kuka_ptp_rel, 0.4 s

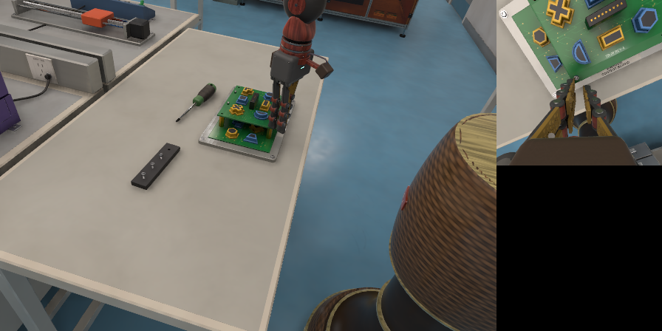R joints 4 17 37 99 0 27 9, 526 -36 74, 0 0 -100, -24 -97 0, 14. Torso joints 261. Camera 335 660 531, 26 -71 -65, -90 -43 11

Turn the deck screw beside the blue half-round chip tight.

PTP_REL {A1 -1.07, A2 0.27, A3 -0.16, A4 -0.59, A5 -0.04, A6 0.38, A7 1.10}
GRIP(13.0)
